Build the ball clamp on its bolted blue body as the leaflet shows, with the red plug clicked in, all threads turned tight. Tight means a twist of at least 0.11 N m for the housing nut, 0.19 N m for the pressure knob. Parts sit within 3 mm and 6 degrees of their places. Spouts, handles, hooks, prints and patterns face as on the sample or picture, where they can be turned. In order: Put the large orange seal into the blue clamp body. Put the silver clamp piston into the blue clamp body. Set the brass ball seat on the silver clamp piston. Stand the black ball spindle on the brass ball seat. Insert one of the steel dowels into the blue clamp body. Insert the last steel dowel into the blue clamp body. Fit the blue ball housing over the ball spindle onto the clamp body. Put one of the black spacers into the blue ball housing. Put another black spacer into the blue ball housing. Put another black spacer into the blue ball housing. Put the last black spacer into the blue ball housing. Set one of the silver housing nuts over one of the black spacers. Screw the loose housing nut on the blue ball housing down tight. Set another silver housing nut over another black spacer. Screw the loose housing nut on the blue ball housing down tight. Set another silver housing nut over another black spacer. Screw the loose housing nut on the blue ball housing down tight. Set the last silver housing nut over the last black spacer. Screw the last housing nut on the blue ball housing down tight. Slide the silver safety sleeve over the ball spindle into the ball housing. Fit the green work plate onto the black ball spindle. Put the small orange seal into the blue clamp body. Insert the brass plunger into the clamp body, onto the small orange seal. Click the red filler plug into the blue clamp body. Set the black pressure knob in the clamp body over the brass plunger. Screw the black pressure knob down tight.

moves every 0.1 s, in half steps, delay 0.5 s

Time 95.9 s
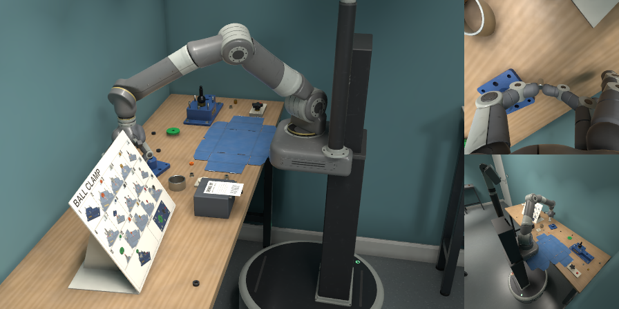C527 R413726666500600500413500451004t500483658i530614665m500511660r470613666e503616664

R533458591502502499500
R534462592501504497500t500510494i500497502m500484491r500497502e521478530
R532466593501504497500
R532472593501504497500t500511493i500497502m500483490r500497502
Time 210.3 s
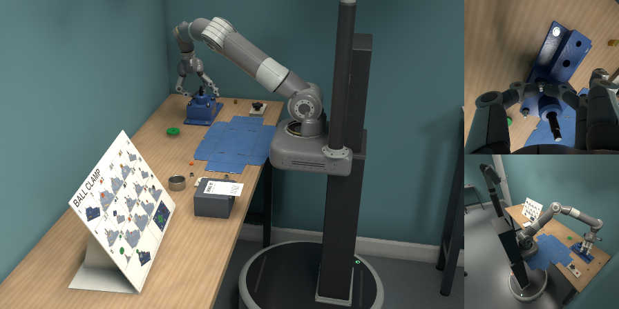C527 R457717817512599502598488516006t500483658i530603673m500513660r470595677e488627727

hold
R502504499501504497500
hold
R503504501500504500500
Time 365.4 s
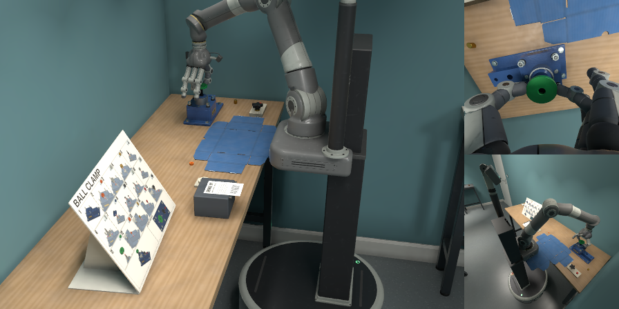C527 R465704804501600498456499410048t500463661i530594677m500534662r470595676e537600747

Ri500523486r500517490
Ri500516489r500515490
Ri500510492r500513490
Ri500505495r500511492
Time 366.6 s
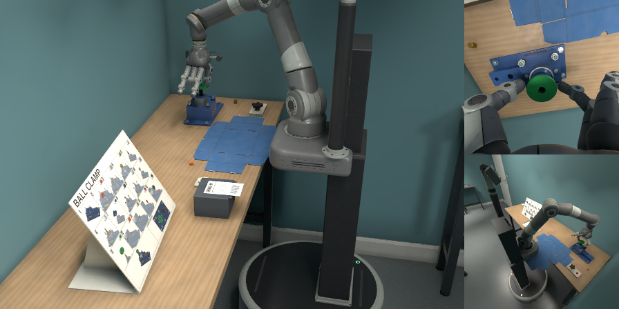C527 R465702804501600498456499410063t500456670i530621661m500542672r470624657e537600747

R497520398499514498500t500503498
R496520396500516500500t500502500
R494520397500516500500t500504502
R495520394500514500500t500499501m500498499
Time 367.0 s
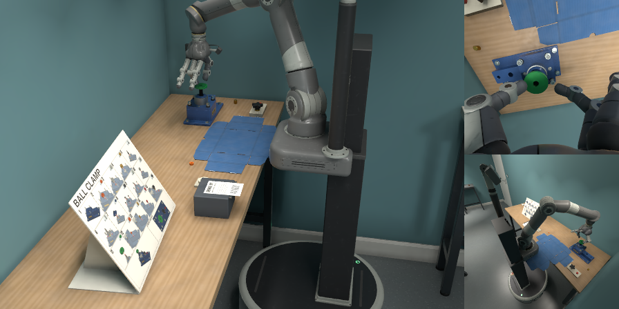C527 R465693799501600499453499412046t500463664i530624657m500532662r470624657e539596741

R496520396500514500500t500502499i500496503m500493497r500496503
R497520398500514500500t500501499i500500501m500498499r500501500
R494520397498514501500t500505498i500497503m500494497r500497503
R494520397498514501500t500503501i500502498m500504502r500503498
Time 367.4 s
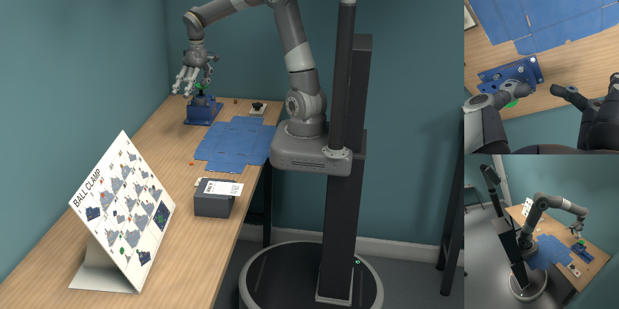C527 R464696777501600499444500417032t500469657i530624657m500525660r470624657e542591730

R497520398500514500500t500502501
R496520396500514500500
R494522397498514501500
R494522397498514501500
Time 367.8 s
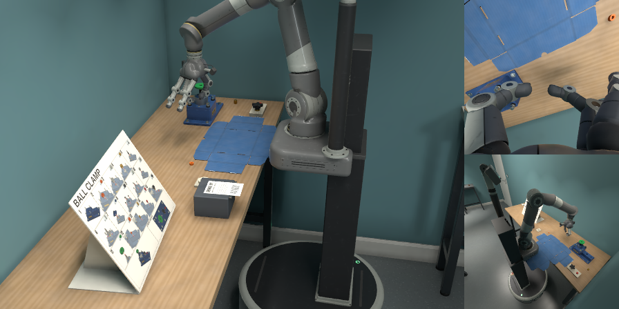C527 R463700754501600500435500424026t500471657i530622659m500520658r470622659e544588720

R494520397500514500500
R495520399500514500500e489502496
R497530409498512501500e481504502
R498540424498510501500
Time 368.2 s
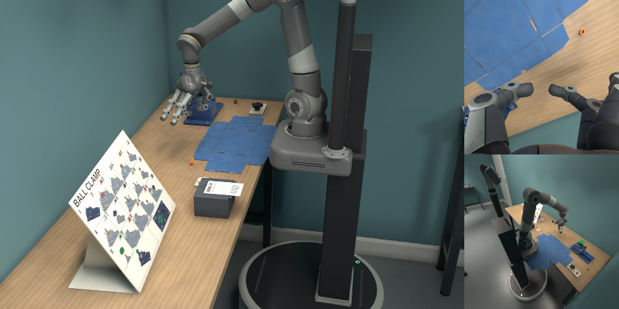C527 R462705731500600500427501432027t500473658i530624657m500523660r470624657e545586713

R497550446498508501500
R496554469
R499546487498502501500
R501532497
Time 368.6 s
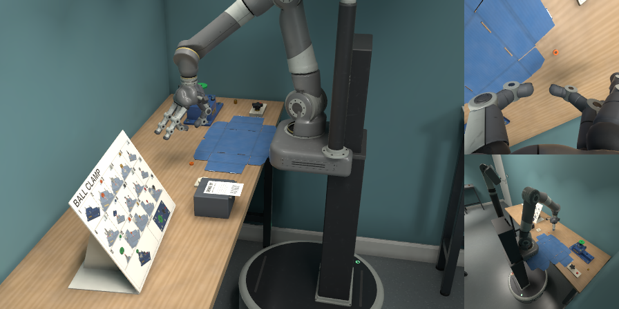C527 R461710709500600501420501440027t500473658i530624657m500524660r470624657e543587710

R500516500
R500506500
hold
hold
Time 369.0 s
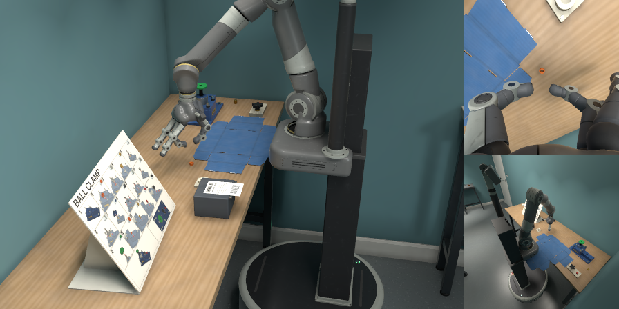C527 R460720696500600500416501445027t500474658i530624657m500524660r470624657e535589712

hold
R502518499
R501536497
R499542498
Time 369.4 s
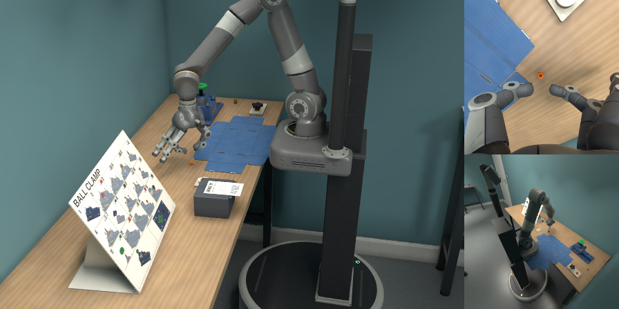C527 R460725696500600500416500446027t500474658i530624657m500524660r470624657e532590714

R500540500
R502534499
R502526499
R500514500
hold
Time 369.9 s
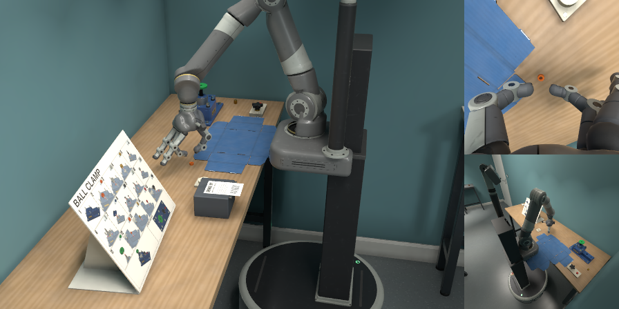C527 R460728695500600500416500446027t500474658i530624657m500524660r470624657e529591714

R500500500
hold
hold
hold
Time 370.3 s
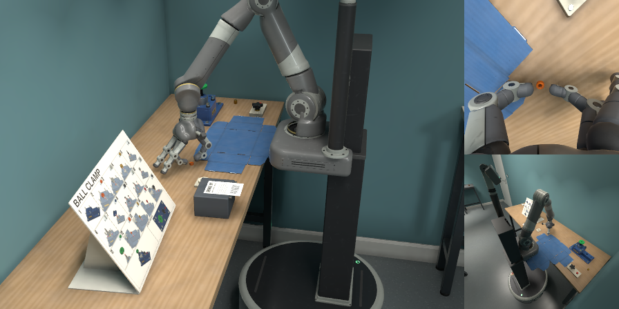C527 R460736695500600500416500446027t500474658i530624657m500524660r470624657e524594716

R500500500t500505500m500495500
R500502500
Rt500505500m500495500
Rt500504500m500495500
Rm500495500
Rt500503500m500495500
Rt500503500m500495500
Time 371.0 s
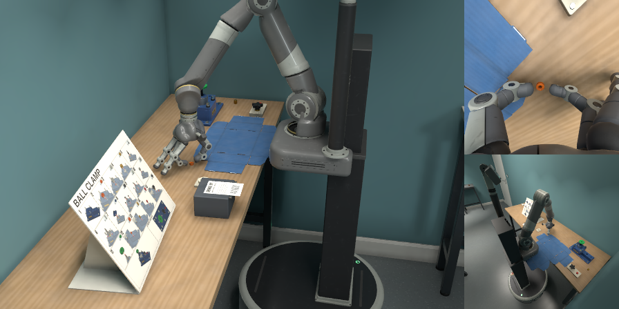C527 R460737695500600500416500446026t500474658i530624657m500523660r470624657e523594716

Rt500504500m500495500
Rt500504500m500495500
Rt500501499i500500501m500498498r500499500
Rt500501498i500497503m500496497r500496503
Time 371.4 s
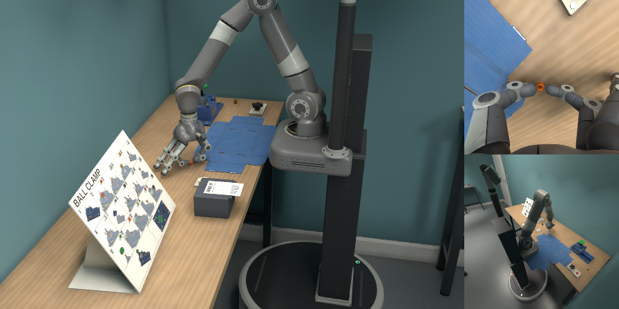C527 R460737695500600500416500446014t500479658i530624657m500517660r470624657e523594716

Ri500493506r500494505
Rt500503498i500492507m500495498r500495504
Ri500495504m500496499
R502490504i500499501r500499500
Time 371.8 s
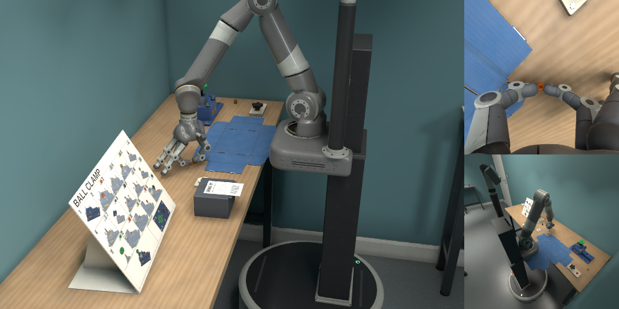C527 R460737695500600500416500446009t500481659i530624657m500513661r470624657e523594716

R502474510500502500500
R503462530500506500500
R503460558500510500500
R505460582500512500500
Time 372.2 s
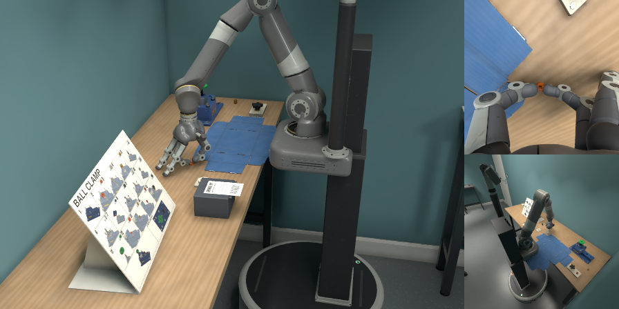C527 R460737695500600500416500446008t500481658i530616665m500512660r470615665e523594716

R505458592502514499500
R506458594502514499500
R508460593499514498500
R508460593499516498500
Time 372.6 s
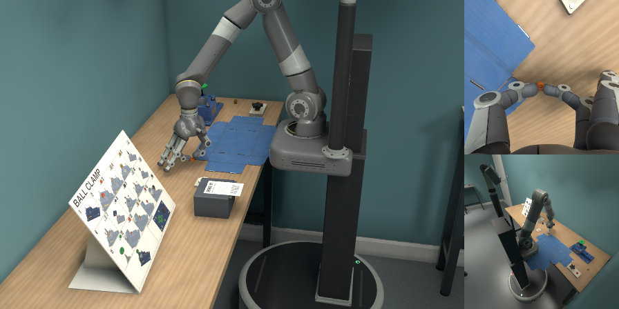C527 R461732698500600500415500447007t500482658i530614666m500512660r470609669e528592716

R506458594502516499500
R506458594502514499500
R506458594502514499500
R507460596500516500500
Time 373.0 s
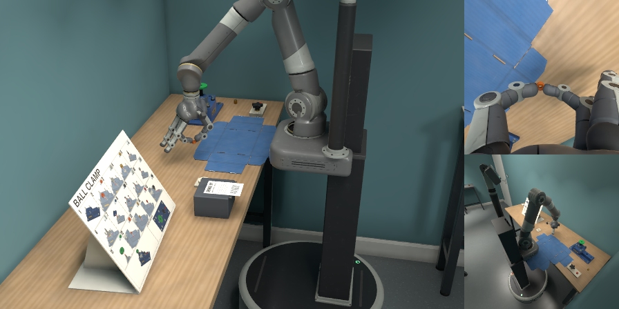C527 R462723717499600500410499456007t500482658i530615666m500512660r470609670e537589717

R506460594500516500500
R506460594502514499500
R507460596502514499500e501506530
R507464596502516499500
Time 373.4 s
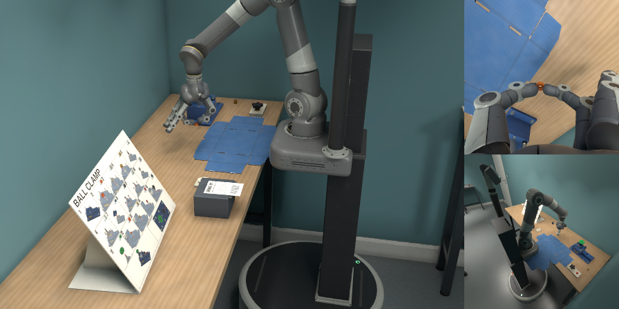C527 R463714738500600500406500466007t500482658i530615666m500512660r470609670e542588718

R508468598500516500500
R505470597500514500500
R506474599502514499500
R507478600502516499500
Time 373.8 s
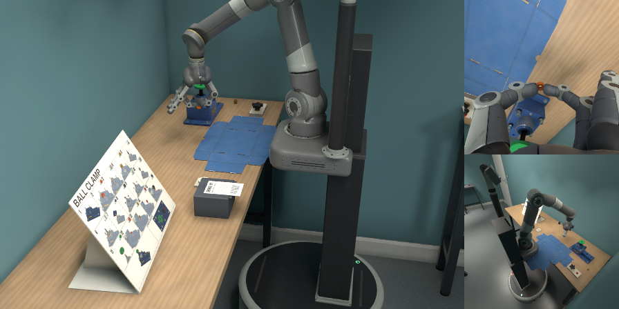C527 R465705759500600500403499477007t500482658i530615666m500512660r470609670e543588721

R508484602500516500500
R508492602500516500500
R508500602502516499500
R506512599503516501500
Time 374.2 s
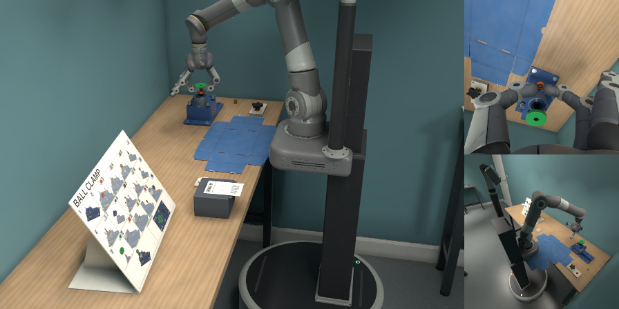C527 R466697780500600500401500489007t500482658i530615666m500512660r470609670e542590729

R504524591501514502500
R505534573500512500500
R504540551502508499500
R503544534503504501500
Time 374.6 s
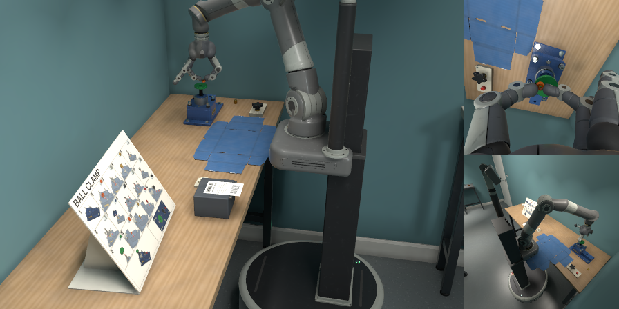C527 R468693803500600499400500501007t500482658i530615666m500512660r470609670e539596740

R501546522503504501500
R501548513
R500550504e501514517
R501550502
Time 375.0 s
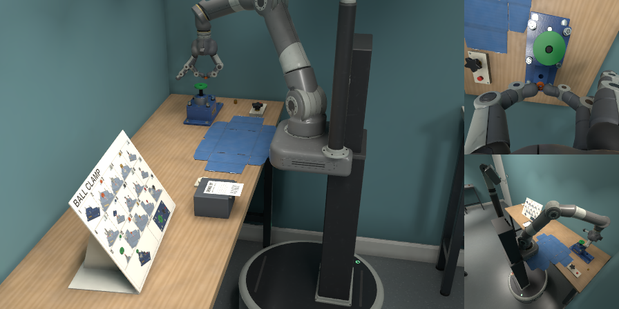C527 R469698822500600499401500512007t500482658i530615666m500512660r470609670e534604753

R501552502
R500546500
R500534500
R500522500
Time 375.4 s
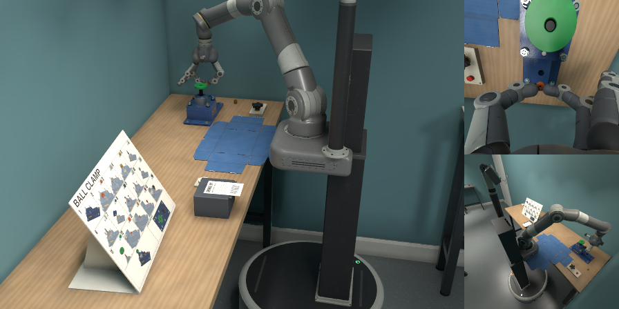C527 R470708828500600500401500515007t500482658i530615666m500512660r470609670e532608758

hold
R500502500t500503499i500499500m500495497r500505496
hold
hold
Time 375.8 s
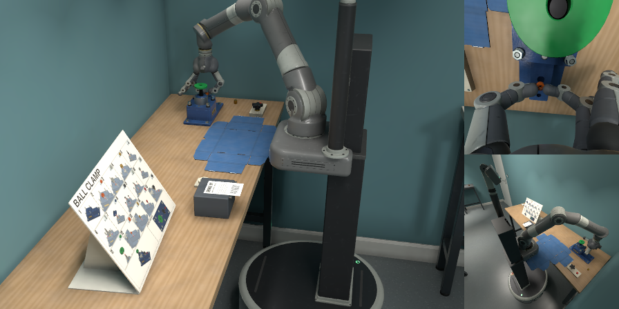C527 R470719828500600500401500515007t500482658i530615666m500512660r470609670e531612761

Ri500495503
Ri500493504
hold
hold
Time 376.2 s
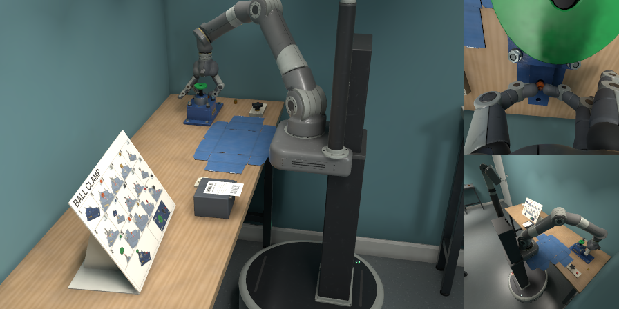C527 R470722828500600500401500515007t500482658i530614666m500512660r470609670e530613762

R498504496
R498508496
R497510499
R499508503
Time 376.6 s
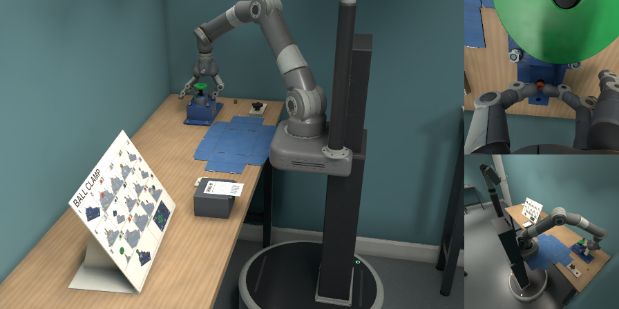C527 R470722829500600500401500515007t500482658i530610668m500512660r470608670e530613762

R500506504
R502506504
hold
R499504498
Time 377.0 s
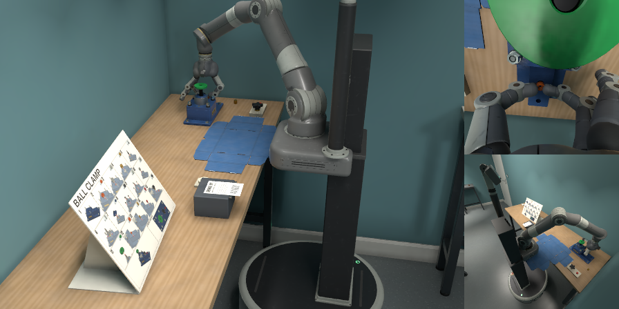C527 R470723828500600500401500515007t500482658i530606670m500512660r470608670e530613762

hold
hold
R502500499
hold
